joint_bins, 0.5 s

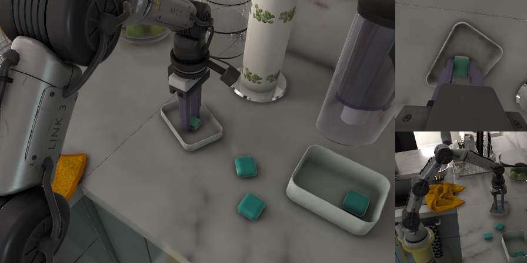R joints 34 28 10 86 0 55 -80, 399 -266 18, 0 0 -100, 72 -69 0, 25. Camera -88 -185 549, 64 -13 -75, -18 -98 1

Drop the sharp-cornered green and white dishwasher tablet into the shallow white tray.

128 126 126 126 128 133 128 122
